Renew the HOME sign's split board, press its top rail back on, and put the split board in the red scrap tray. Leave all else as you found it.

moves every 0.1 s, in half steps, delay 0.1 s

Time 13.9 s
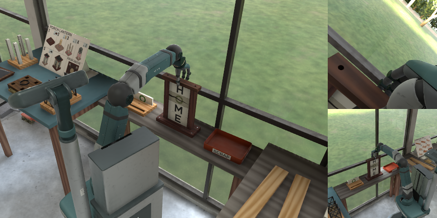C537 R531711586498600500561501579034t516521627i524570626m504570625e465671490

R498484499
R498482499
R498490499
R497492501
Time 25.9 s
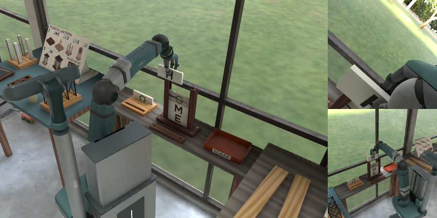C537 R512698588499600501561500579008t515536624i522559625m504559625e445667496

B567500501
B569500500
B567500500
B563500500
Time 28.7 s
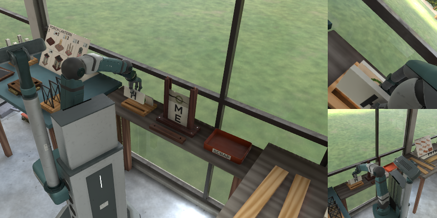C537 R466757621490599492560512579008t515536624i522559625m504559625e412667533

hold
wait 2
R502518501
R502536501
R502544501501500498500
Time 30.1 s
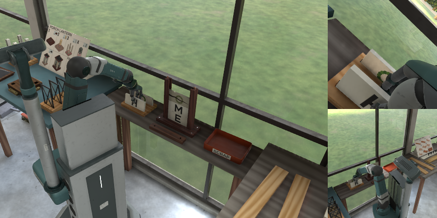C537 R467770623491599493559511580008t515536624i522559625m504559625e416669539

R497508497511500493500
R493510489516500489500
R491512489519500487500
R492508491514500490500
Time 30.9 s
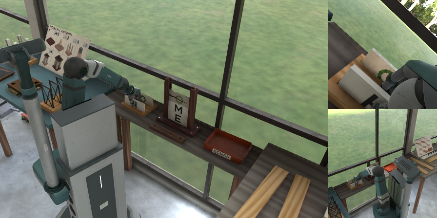C537 R466772621500600505560496580008t515536624i522559625m504559625e413668535

Rt500502500i500499500m500499500
Rt500499500i500501500m500501500
Rt500497500i500503500m500503500
Rt500495500i500505500m500505500
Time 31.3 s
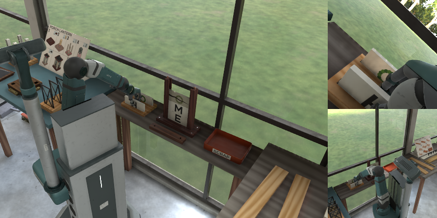C537 R466772621500600505560496580010t515535625i522560626m504560625e413668535

Rt500489500i500509500m500510500
Rt500492500i499507500m500506500
Ri499504500
hold
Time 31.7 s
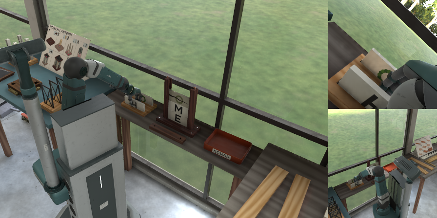C537 R466772621500600505560496580028t515526625i521568626m504568625e413668535

hold
R500496500
R500480500
R500460500
R500440500
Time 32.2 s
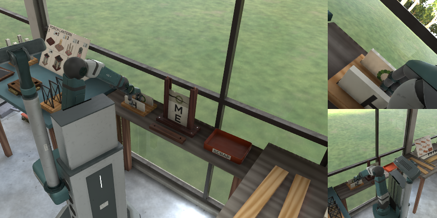C537 R466770621500600505560496580028t515525624i521569626m504568625e412667533

R500428500499500502500
R500414500
R500404500497502501500
R500398500
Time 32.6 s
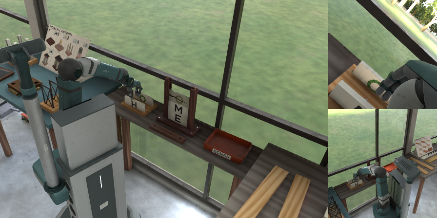C537 R466754621499600505560497580028t515525624i521569626m504568625e407666526

R501398503497500503500
R501400503
R499408502
R500426500499502502500
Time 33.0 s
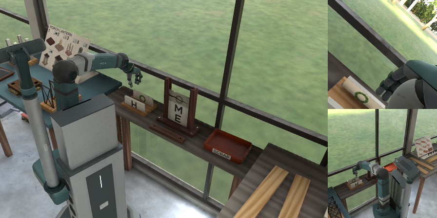C537 R467734622498600503560499580028t515525624i521569626m504568625e404666522

R500448500
R502474501
hold
hold
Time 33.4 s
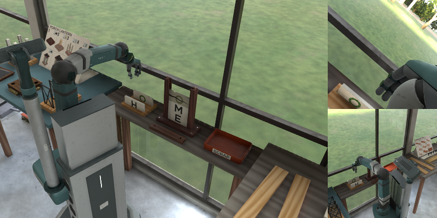C537 R467724621497600503561500579028t515525624i521569626m504568625e404666522

hold
hold
B499500500
B493500500
B482500500
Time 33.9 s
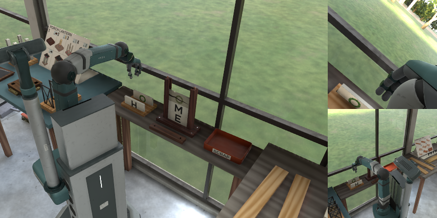C537 R467725621497600503561500579028t515525624i521569626m504568625e405666521

R501500498 B469500500
B456500500
B446500500
B438500500
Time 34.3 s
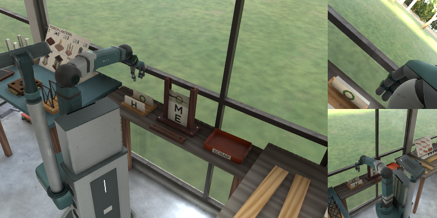C537 R475725611497600503561500579028t515525624i521569626m504568625e415666509

B434500499
B432500499
B433500499
B437500500
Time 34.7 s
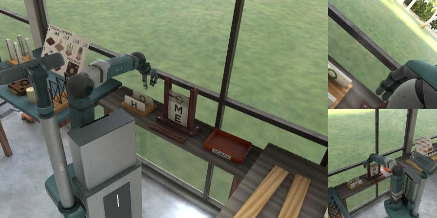C537 R493725590497600503561500579028t515525624i521569626m504568625e433666488

B444500500
B453500500
B465500500
B478500500
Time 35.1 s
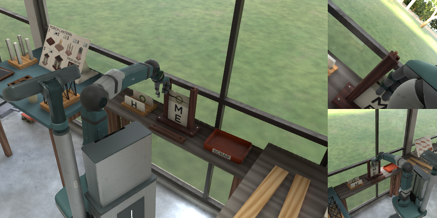C537 R508725574497600503561499579028t515525624i521569626m504568625e446666473

hold
hold
R499500502
hold
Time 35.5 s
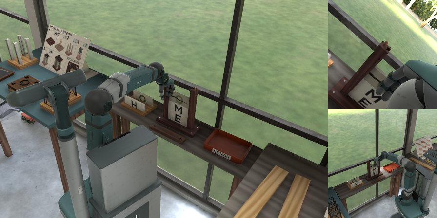C537 R510725571497600503561500579028t515525624i521569626m504568625e448666471

hold
hold
R517500512t500502500i500498500
R537498527499500497500t501506499i500496499m500499500
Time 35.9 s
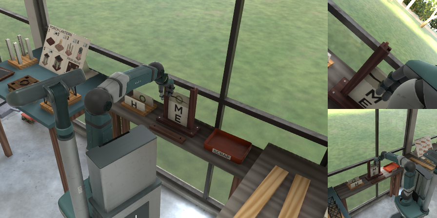C537 R510725571497600503561500579028t515525624i521569626m504568625e448666472

R559498543497500497500t500501500i500499500m500501500
R571498551497500497500m500499500
R573506552497500497500i500501500
R566520548t500499500
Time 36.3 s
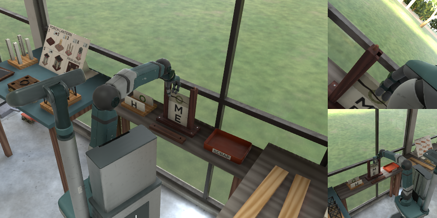C537 R522724580498600501561500579025t515527624i521567625m504568625e458668485

R544538532499500497500
R523552514
R506552502
R500544500
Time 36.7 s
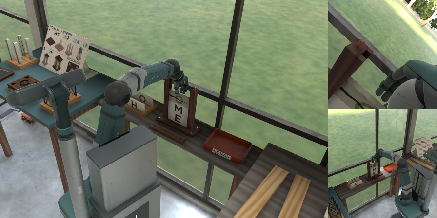C537 R530732586499600500561501579025t515527624i521567625m504567625e463670491

R500524500
R500510500
hold
hold
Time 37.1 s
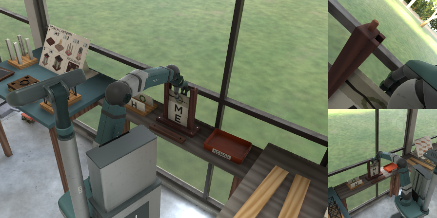C537 R530737586500600500561500579025t515527624i521567625m504567625e463670491

Rt500504500i501497500m500497500
hold
hold
Rt500504500i500497500m500497500
Rt500505500m500497500
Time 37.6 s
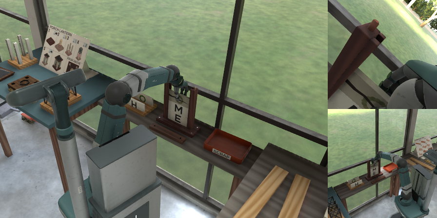C537 R530737586500600500561500579019t515530624i522564625m504564625e463670491

Ri500497500m500496500
Rt501505500i500497500m500496499
Rt501505500m500496499
Rt500506499i500497500m500496499
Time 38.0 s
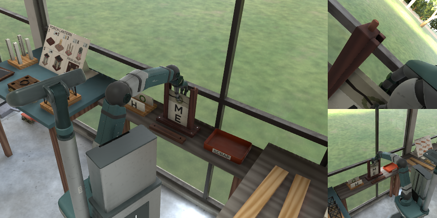C537 R530737586500600500561500579010t516535625i522560625m504560625e463670491

Rt500508499i500497500m499496499
Rt500509498
Rt499509498i499496499
R500496500t499510498
R500474500t499510497
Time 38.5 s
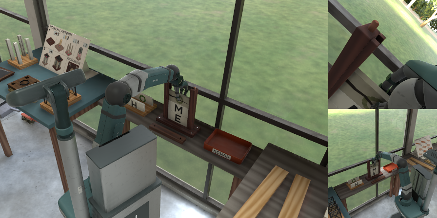C537 R530737586500600500561500579008t514536625i521559626m503560625e463670491

R500448500m501496498
R500428500
R500420500
R500416500
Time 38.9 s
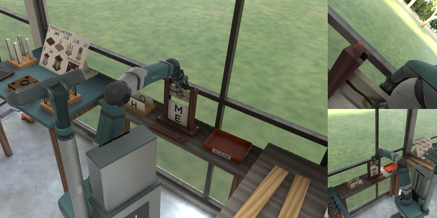C537 R530724586500600500561500579008t514537625i521560626m504560625e462670490

R500414500
R500414500
R500416500
R501420498
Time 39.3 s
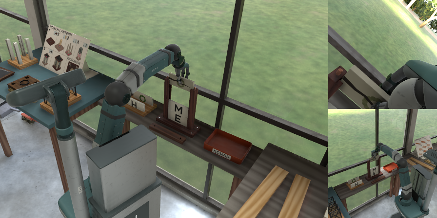C537 R530706586500600500561500579008t514537625i521560626m504560625e463670491

R499426491501500498500
R499444466
R504462438499504497500
R531484420499512497500
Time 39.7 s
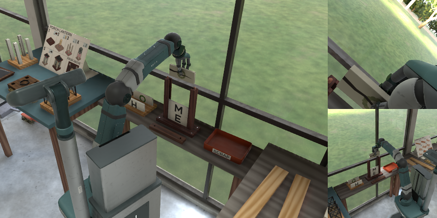C537 R530694579501600500562499579008t514537625i521560626m504560625e462669489

R561498419498520499500
R583508422499524502500
R591508423500526500500
R592508421500526500500
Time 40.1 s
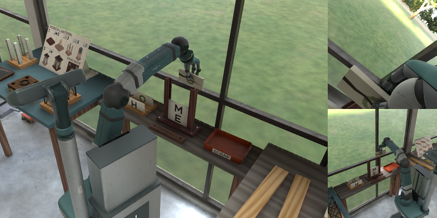C537 R544695564501600500573500568008t514537625i521560626m504560625e463669485

R594510422500526500500
R594520426500526500500
R592534434502524501500
R582560449500518500500
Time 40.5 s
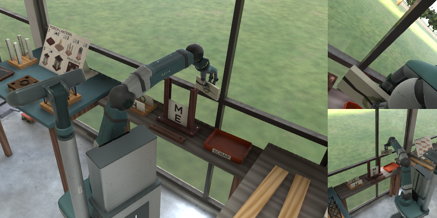C537 R563699550500600501584500554008t514537625i521560626m504560625e469670484

R577582467500512500500
R571592477500510500500
R568596480501508498500
R563598481501508498500
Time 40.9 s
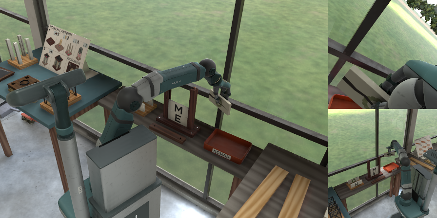C537 R577716545500600500588500547008t514537625i521560626m504560625e476673486

R561598482500506500500
R553602486500506500500
R544606489501504498500
R530608491501504498500
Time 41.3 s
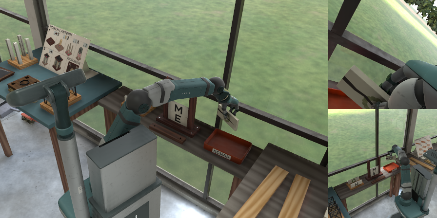C537 R588737542500600500590500543008t514537625i521560626m504560625e484677488

R521604494
R512586496
R503562497
R499530497
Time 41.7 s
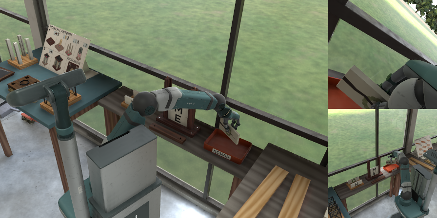C537 R591755542500600500591500542008t514537625i521560626m504560625e489680489

R500510500
hold
hold
R493524502501502503500
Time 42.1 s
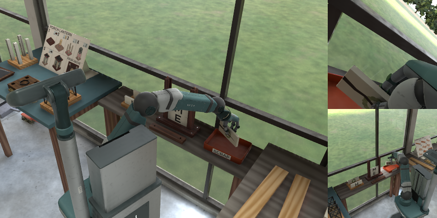C537 R591757542500600500591500542008t514537625i521560626m504560625e489680490

R488550504503506503500
R490568505
R495566503502502501500
R498552499
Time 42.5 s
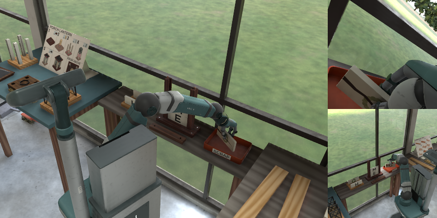C537 R589768542499600502592500540008t514537625i521560626m504560625e491682491

R498536499
R500516500
R500506500
hold
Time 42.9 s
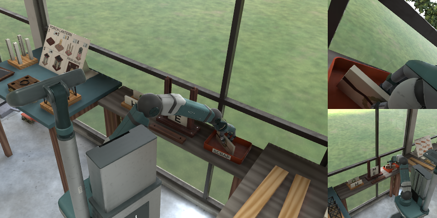C537 R589773542499600502592500540008t514537625i521560626m504560625e493683492

hold
Rt500505498i500498499m500498499
Rt500499500i500499500m500499500
Rt500498500i500502500m500502500
Rt500496500i500504500m500504500
Rt500488500i500511500m500511500
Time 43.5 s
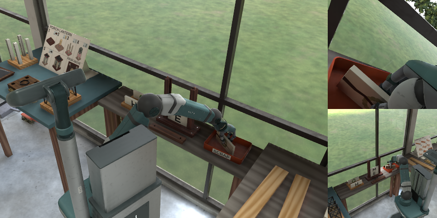C537 R589773542499600502592500540011t514535625i521561626m504561625e493683492

Rt500488499i500509500m500510500
Rt501493499i500504499m500504500
hold
Ri500499500
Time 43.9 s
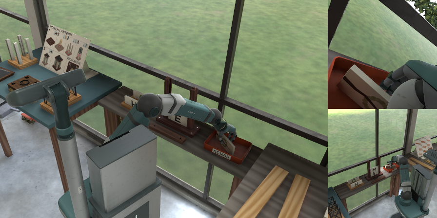C537 R589773542499600502592500540029t515525624i521569625m504569625e493683492

hold
R500488500
R500466500
R496446499
R490436499
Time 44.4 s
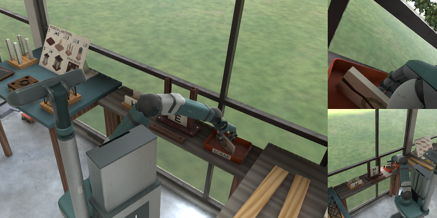C537 R589769542499600502592500540029t515525624i521569626m504569625e491682491

R468442496500498500500
R436454489498496499500
R408466484498492499500
R396476484498490499500
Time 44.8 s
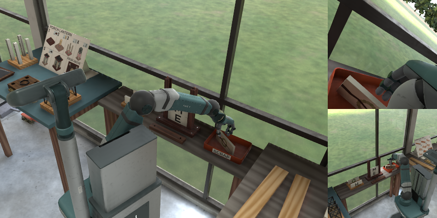C537 R580758541499600502591500542029t515525624i521569626m504569625e480674486

R392482489498490499500
R390484495497488501500
R388486507497484501500
R390490520497482501500
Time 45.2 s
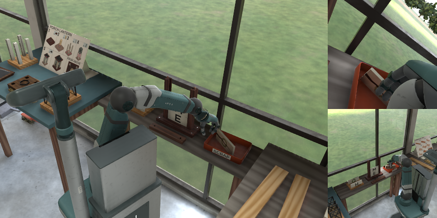C537 R558754538500600501587500549029t515525624i521569626m504569625e462668479

R393494536499480502500
R395496549499476502500
R398498559500474500500
R403498564500474500500
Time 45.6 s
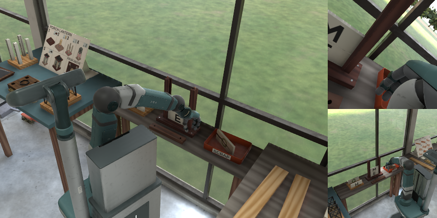C537 R537753545500600500579500562029t515525624i521569626m504569625e452666474

R406500568499474502500
R406500568499474502500
R416502561499476502500
R434500547502482501500
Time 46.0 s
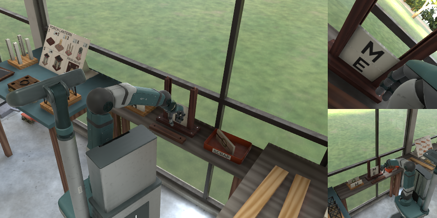C537 R519753557500600500566500575029t515525624i521569626m504569625e449666472

R457500534502488501500
R477500518
hold
hold
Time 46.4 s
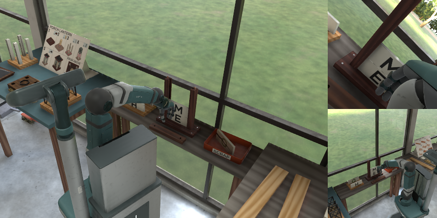C537 R512753562500600500561500579029t515525624i521569626m504569625e448666472

hold
hold
B501500500
B506500500
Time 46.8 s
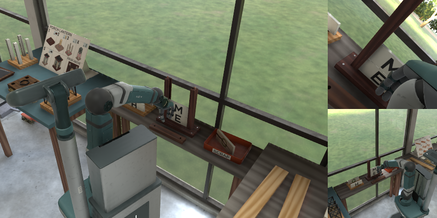C537 R512753562500600500561500579029t515525624i521569626m504569625e448666472

B517500500
B529500500
B541500500
B551500500
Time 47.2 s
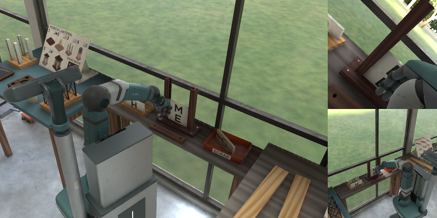C537 R505753570500600501561500579029t515525624i521569626m504569625e441666480

B560500500
B565500499
B569500499
B569500499
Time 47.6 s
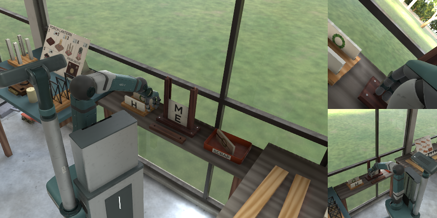C537 R488753589500600500561500579029t515525624i521569626m504569625e425666500

B568500500
B564500500
B557500500
B548500500
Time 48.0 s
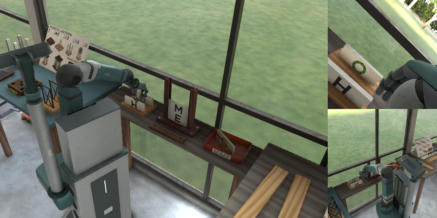C537 R471753610500600500561500579029t515525624i521569626m504569625e407666520

B538500500
B527500500
B515500500
hold
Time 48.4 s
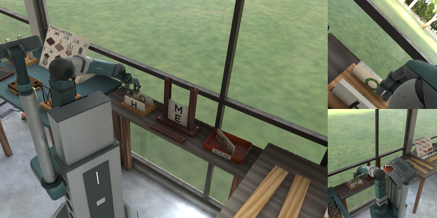C537 R463753619500600500561500579029t515525624i521569626m504569625e399666529

hold
hold
hold
hold
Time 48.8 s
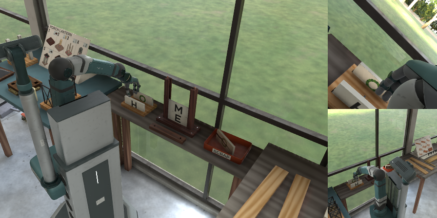C537 R463753619500600500561500579029t515525624i521569626m504569625e399666529

R503500503i500498500m501499500
R513506517t500502500
R528512535t500506499i500495499m500498500
R545518555t500501500i500498500m500499500
R555522569t500504499i500497499m500498499
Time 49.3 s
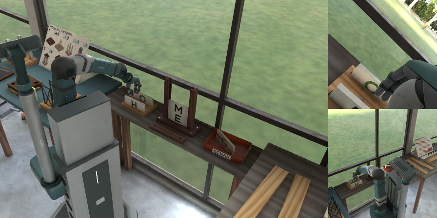C537 R467755623500600500561500579024t515528624i521565625m504567625e405667536

R555532569t500499501i500502500m500499500
R549542561
R532552538m500501501
R515558518
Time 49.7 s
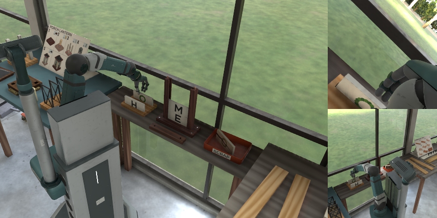C537 R478762636500600500561500579024t515527624i521566625m504566625e415671549

R503552503
R500544500
R500526500
R500510500
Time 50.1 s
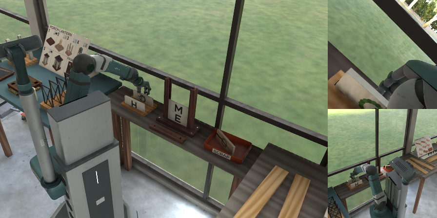C537 R479772638500600500561500579025t515527625i521567625m504567626e418673553

hold
hold
Rt500505500i501497500m500497500
hold
Rt500505500m500496500
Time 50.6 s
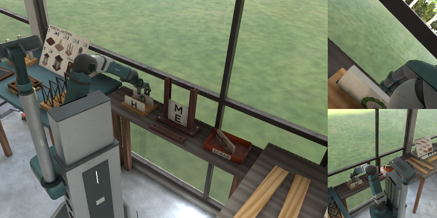C537 R479772638500600500561500579021t515529625i522565625m504566626e418673553

Rt500506499i500497500m500496499
Rt501506499m500496499
Rt501506499i500497500m500496499
Rt501505500i500497500m500496499
